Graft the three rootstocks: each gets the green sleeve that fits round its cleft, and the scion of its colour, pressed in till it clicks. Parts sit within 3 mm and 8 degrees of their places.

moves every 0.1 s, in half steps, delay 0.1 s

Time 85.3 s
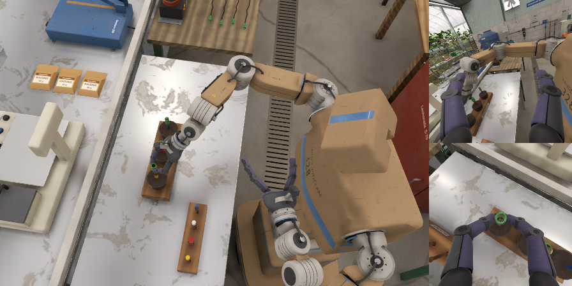C562 R451800385440577477464500593014t500484646i500516646e524742445 L540732358484507598596524514126t500575646i500426647e555762248

R504510499
R504510499
R502508502
R502508502
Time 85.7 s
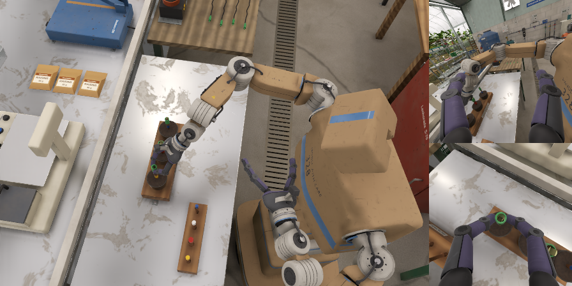C562 R451803384440577477464500593014t500484646i500516646e524743445 L540732358484507598596524514126t500575646i500426647e555762248

R502508502
R502510502
R502510502
R504510501
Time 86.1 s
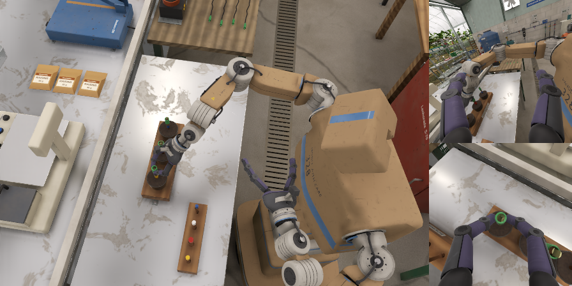C562 R451805385440577477464500593014t500484646i500516646e524744445 L540732358484507598596524514126t500575646i500426647e555762248

R504508501
R502506502
R502504502
hold
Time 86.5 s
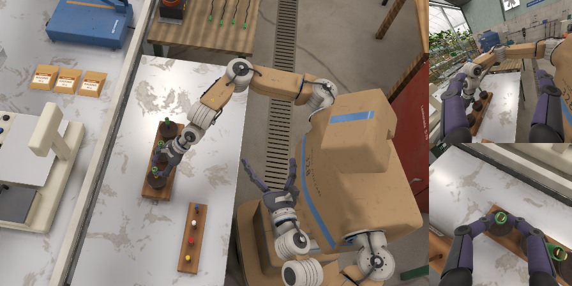C562 R451808385440577477464500593014t500484646i500516646e524746445 L540732358484507598596524514126t500575646i500426647e555762248

hold
hold
Rt500507498i500490497 L494506481493494495500
R502498500t500502499i500498499 L483516461487488489500
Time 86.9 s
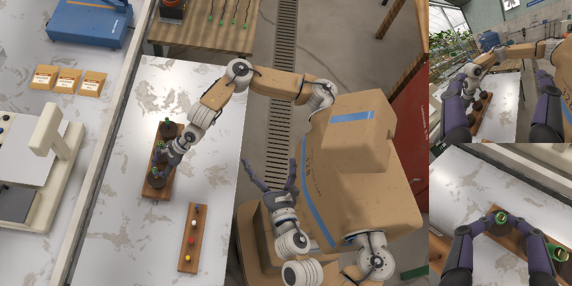C562 R451808385440577476464500593014t500484646i500516646e524746445 L540733357483509598596524515126t500575646i500426647e556761247

R502498500t500498500i500501500 L475528444480482484500
R504494501t500496500i500503500 L471538437477480481500
R512472506t500493500i500506500 L471546435477478479500
R522446505t500491500i500509500 L469554435477478479500
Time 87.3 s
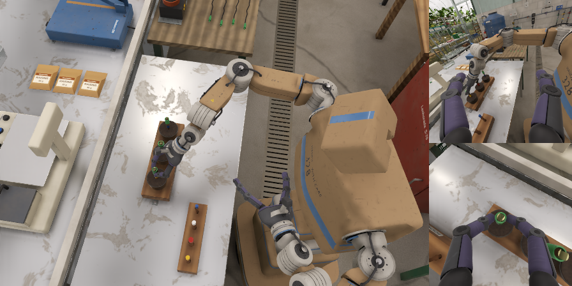C562 R452805385440577477464500593025t500479646i500520647e524745446 L533742342471528592596512527126t500575646i500426647e564757238

R542436495 L469564437475478481500
R561440480t500497500i500504500 L469572437475480481500
R577460462500504502500 L472576441477480481500
R588476447501506506500e502468463 L473578443479480480500
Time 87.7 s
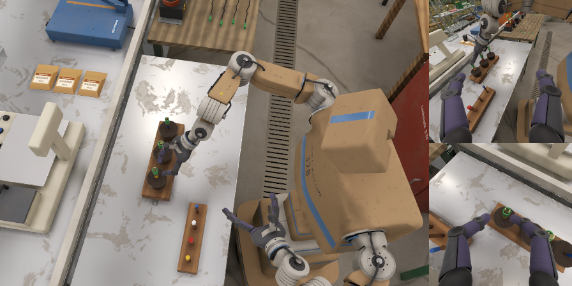C562 R462795381439576477464500593035t500474646i500526647e525738446 L527756331464544582593505537126t500575646i500426647e570756233

R594486435499506506500e504458444 L473582445480480482500
R592494436499506506500e512442426 L476580450480484486500
R594500434499506506500e522430407 L480570459483486488500
R592506434499508506500e532432390 L485552471488490491500
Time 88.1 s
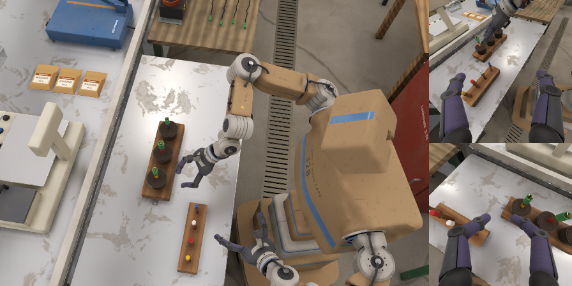C562 R481794368434572479468499595035t500474646i500526647e528726432 L521773320461558572588500547126t500575646i500426647e573759231

R586516435499506506500e539446382 L494526485493494495500
R574528440501506504500e544462385
R542540460e526494416 L503498503498498500500
R512544479e502520456
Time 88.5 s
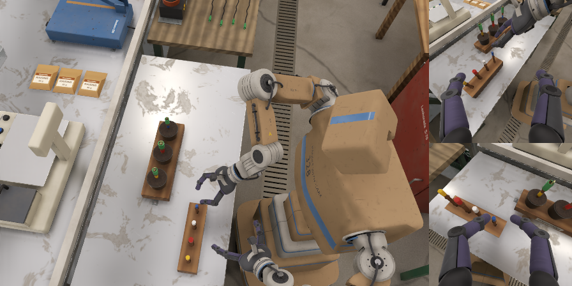C562 R495801355431570482472497596035t500474646i500526647e536718410 L520777317460561568587500550126t500575646i500426647e574759231

R497528495
R498510500
hold
hold
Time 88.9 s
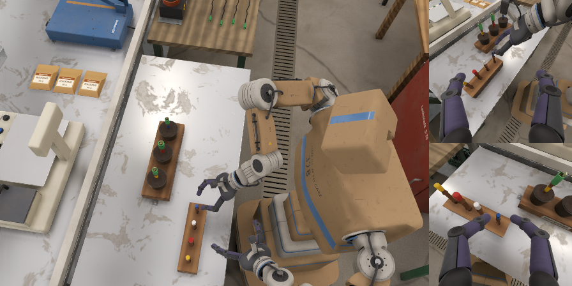C562 R494804355431571482472498596035t500474646i500526647e535721408 L520777317460561568587500550126t500575646i500426647e573759231

hold
hold
L501496504
L501494506
hold
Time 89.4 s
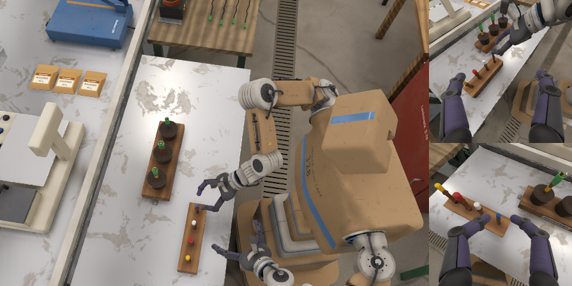C562 R494803355432571482472498596035t500474646i500526647e535721409 L520777318460561568587500550126t500575646i500426647e573759231

hold
hold
R495520497498498502500t500505500i500495500
R486542493
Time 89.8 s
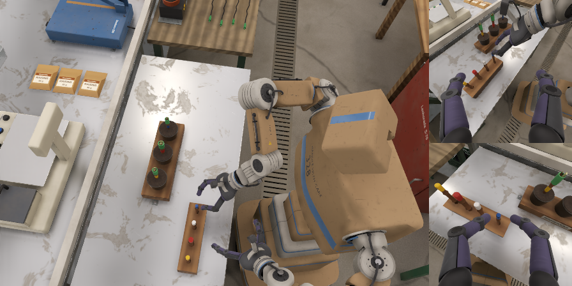C562 R493806354431570481471498596031t500476646i500524647e534722408 L520777318460561568587500550126t500575646i500426647e573759231

R482550494t500505500i500495500
R485540495t500505500i500495500
R494522499t500505500i500495500
Rt500505500i500495500
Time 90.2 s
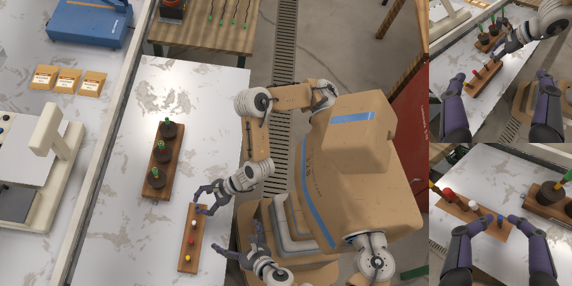C562 R490814353431570481471498596019t500482646i500518647e532729406 L520777318460561568587500550126t500575646i500426647e573759231

Rt500505500i500494500
Rt500505500i500494500
Rt500505500i500494500
Rt500505500i500494500
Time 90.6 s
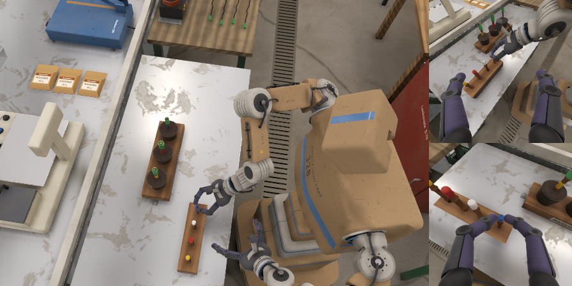C562 R490814353431570481471498596009t500487646i500513647e532729406 L520777318460561568587500550126t500575646i500426647e573759231

Rt500502499i500496498
R502498502t500507497i500489495
R502494502t500511494i500482491
R502470502t500513494i500481491
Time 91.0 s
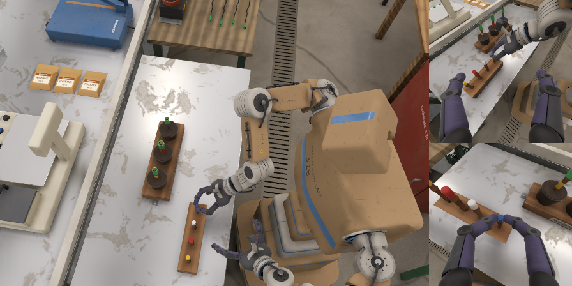C562 R490814353431570481471498596006t500488646i500511647e532729406 L520777318460561568587500550126t500575646i500426647e573759231

R502442502t500513494i500481491
R502426502
R501422506
R494418526
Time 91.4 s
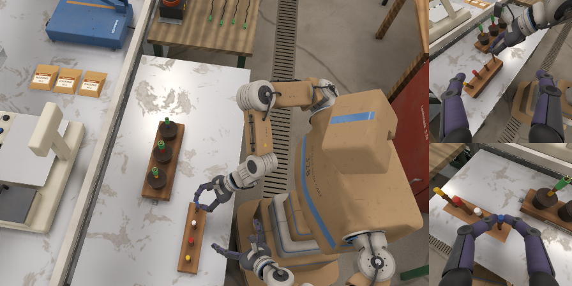C562 R490799353431570481471498596005t500489646i500511646e534721410 L520777318460561568587500550126t500575646i500426647e573759231

R486412546
R477416569
R474422582e513460593
R469428589e516468599
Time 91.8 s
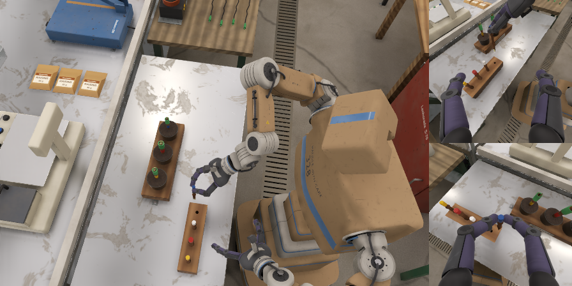C562 R485782367431570480471498596005t500489646i500511646e537711426 L520777318461561568587500550126t500575646i500426647e573759231

R470434591e519478600
R468438595
R467442598
R466446602
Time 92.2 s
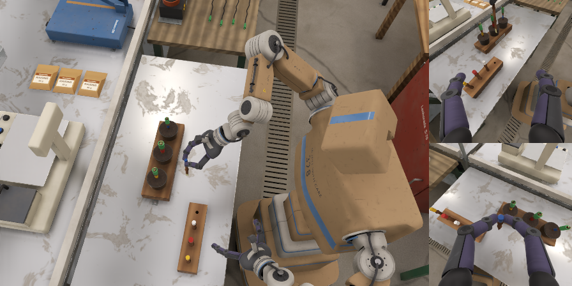C562 R478770386431570480471498596005t500489646i500511646e541708447 L520777318460561568587500550126t500575646i500426647e573759231

R466454602
R466458604498500500500
R464464605
R465472607e525520566
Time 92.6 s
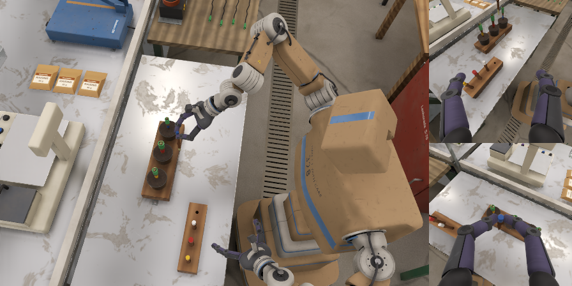C562 R470763407431570479471499596005t500489646i500511646e547711466 L520777318460561568587500550126t500575646i500426647e573759231

R463480607500502500500e525520556
R463486609
R465496607
R466512602
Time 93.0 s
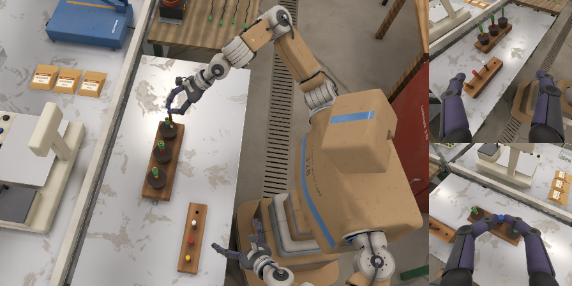C562 R463761427431570480471500596005t500489646i500511646e552717477 L520777318460561568587500550126t500575646i500426647e573759231

R471530587
R484544555
R495546524
R501530504
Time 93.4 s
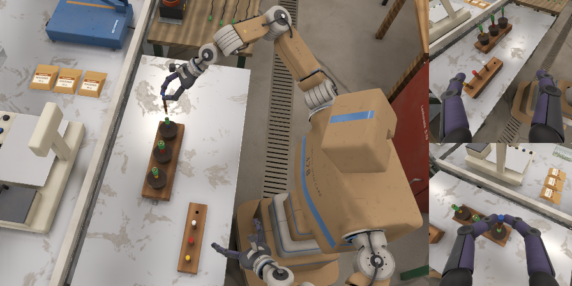C562 R459769440431570480471499596005t500489646i500511646e553724483 L520777318460561568587500550126t500575646i500426647e573759231

hold
hold
R504496499
hold
hold
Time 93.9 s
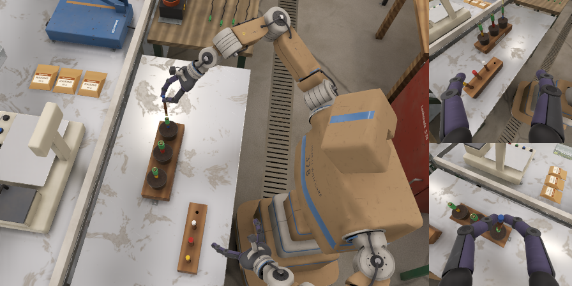C562 R459771440431570480472499596005t500489646i500511646e553725484 L520777318460561568587500550126t500575646i500426647e573759231

hold
hold
R503496497
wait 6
R502498498
R501502494
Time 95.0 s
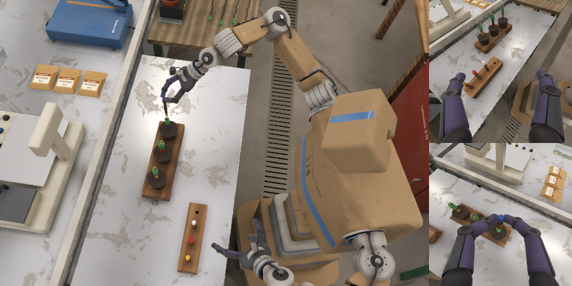C562 R459771439431570480472499596005t500489646i500511646e552724483 L520777318460561568587500550126t500575646i500426647e573759231

R499504494
R502508498
R502510500
R504510499
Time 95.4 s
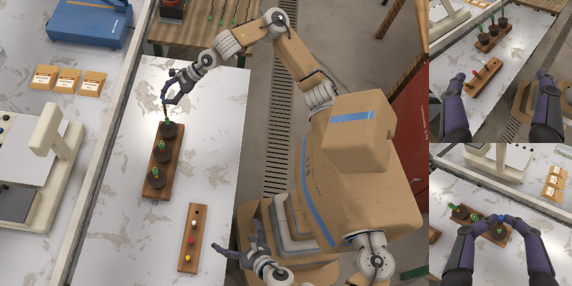C562 R458773438431570480472499596005t500489646i500511646e552725483 L520777318460561568587500550126t500575646i500426647e573759231

R504508499
R502504500
R502504500
R502506500
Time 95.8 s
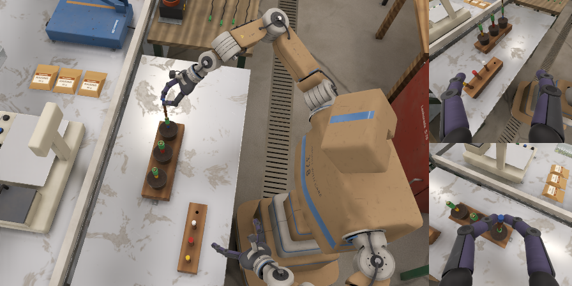C562 R458775438431570480472499596005t500489646i500511646e552726484 L520777318460561568587500550126t500575646i500426647e573759231

R504508501
R502510502
R502508500
R502506500
